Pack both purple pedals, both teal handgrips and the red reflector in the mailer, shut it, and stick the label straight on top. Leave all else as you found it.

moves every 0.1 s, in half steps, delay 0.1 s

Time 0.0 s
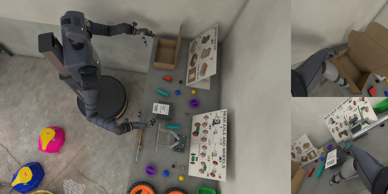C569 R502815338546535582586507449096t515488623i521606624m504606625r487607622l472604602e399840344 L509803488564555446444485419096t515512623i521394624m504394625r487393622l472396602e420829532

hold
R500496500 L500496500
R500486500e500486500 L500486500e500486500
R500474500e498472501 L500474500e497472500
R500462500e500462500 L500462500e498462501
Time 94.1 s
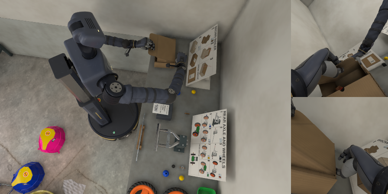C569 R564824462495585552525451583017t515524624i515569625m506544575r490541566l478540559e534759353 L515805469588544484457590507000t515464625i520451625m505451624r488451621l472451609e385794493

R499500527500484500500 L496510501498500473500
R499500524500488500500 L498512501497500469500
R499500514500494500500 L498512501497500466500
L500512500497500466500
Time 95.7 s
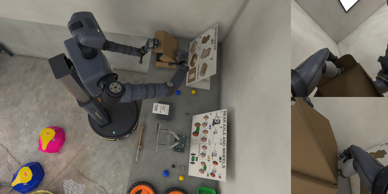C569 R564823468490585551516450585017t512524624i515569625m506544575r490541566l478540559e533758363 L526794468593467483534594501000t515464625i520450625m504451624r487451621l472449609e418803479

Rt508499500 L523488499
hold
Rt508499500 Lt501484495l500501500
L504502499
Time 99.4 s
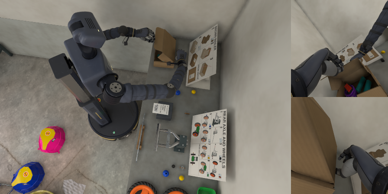C569 R563824468491585552518451585017t515524625i515569625m506544575r490541566l478540559e533758361 L512783471570571492430571508000t515460625i521447626m504446625r487445621l472444609e390799487

Lt503473487i498515493m501508496
Lt502481493i499511496m500505498
Lt502492498i500507498m500502500
L504502499t501500500i501503499m500500501
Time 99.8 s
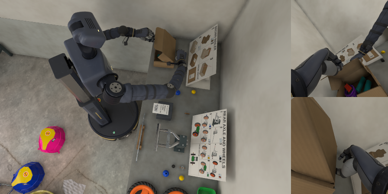C569 R563824468491585552518451585017t515524625i515569625m506544575r490541566l478540559e533758361 L512783471570571492430571508000t514455623i520447626m504449624r487449621l473447609e389799487

L512506498i500503499
L514506498m500501499
L510508499
L496518501499500493500
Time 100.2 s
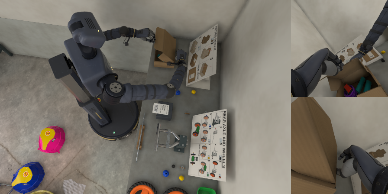C569 R563824468491585552519451585017t515524625i515569625m506544575r490541566l478540559e533758361 L514784470570571492430571508000t514457624i522448626m504450625r487449621l473447609e391800487

L483532501499500483500
L480548501498500476500
L483560501495500470500
L491568502497500471500
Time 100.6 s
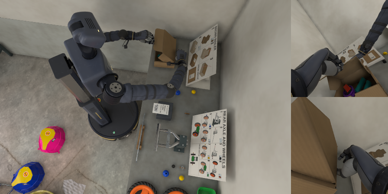C569 R563824468491585552518451585017t514524625i515569625m506544575r490541566l478540559e533758361 L512788470576564491436577507000t514457624i522448626m504450624r487449621l473447609e383798485

L501570502497500479500
Rt502500500 L514566498498500488500
L524562498
Rt503500500 L536554496r500504500l500504500
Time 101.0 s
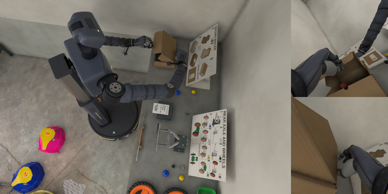C569 R563824468491585552518450585017t513524624i515569625m506544575r490541566l478540559e533758361 L511802471587549490451587505000t514457624i522448626m504450624r487449621l473447609e380796488

Rt504500500 L544544494r500500501l500499500
L544530494r500499500l500499500
L537518495
L521508497
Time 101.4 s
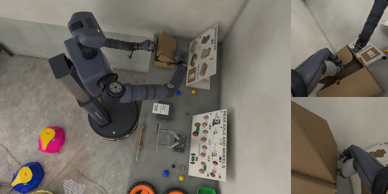C569 R563824468491585552518451585017t514524624i515569625m506544575r490541566l478540559e533758361 L520813470587548490452588505000t514457624i522448626m504449625r487450622l473448609e390799487

Rt504500500 L507504499
hold
hold
L484498500
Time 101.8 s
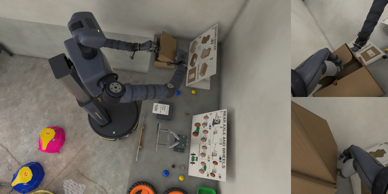C569 R563824468491585552518451585017t514525624i515569625m506544575r490541566l478540559e533758361 L523814469587549490452587505000t514457624i522448626m504449625r487449621l473447609e392800487

L466492503500498500500
L447480506501498502500
L437470506502498506500
Rt503499500 L441462505503500519500
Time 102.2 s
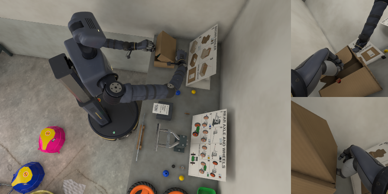C569 R563824468491585552518451585017t516524624i515569625m506544575r490541566l478540559e533758361 L514811470586550491451587505000t514457624i522448626m504449625r487449621l473447609e385798487

L451454505502500530500
Rt501500500 L471446503503500537500
L494444500504500539500
Rt499501500 L517438499504500536500e566528494
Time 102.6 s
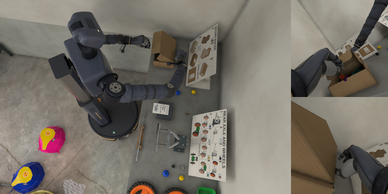C569 R563824468491585552518450585018t518523624i515569625m506544575r490541566l478540559e533758361 L505801471572568492432573507000t514457624i522448626m504449625r487449621l473447609e375796484

L533436498504500536500e600524512
Rt499501500 L534446497503500529500
Rt498500500 L530460495501500517500
L517478499501500507500
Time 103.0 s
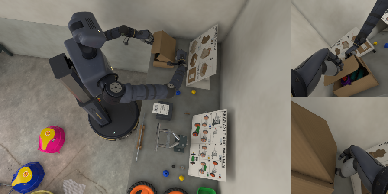C569 R563824468491585552519451585017t517524624i515569625m506544575r490541566l478540559e533758361 L511789471555583494417555508000t514457624i522448626m504449625r487449621l473447609e393800486

hold
hold
hold
L509514495500502506500t500498499
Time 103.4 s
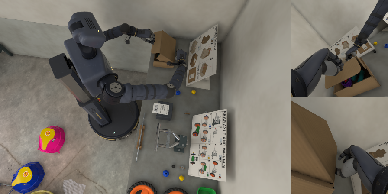C569 R563824468491585552518451585017t515524624i515569625m506544575r490541566l478540559e533758361 L512787470554584495416554509000t514457624i522448626m504449625r487449621l473447609e398800487

R498500501 L520526493501502510500t500506500i500494501m500493501r500493501l498493501
L532528491502502512500t500521501i501483502m500482502r500482501l498483502
R497500500500502500500 L543524489502502512500t501526501i501476501m500472501r500472501l500474500
L548508491502502509500t500525500i499477499m500480500r501480500l501479499
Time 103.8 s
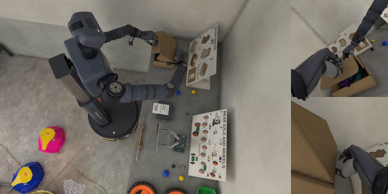C569 R562824468491585552519451585017t515524624i515569625m506544575r490541566l478540559e533758361 L517793469547588494413548510016t514469625i522437627m504438626r487437622l471435611e403801487

L542496493i499485498m500487499
L523508496m500494499r500494499l501493499
L507530499499500498500t500502500
L500548500498500488500t501500500
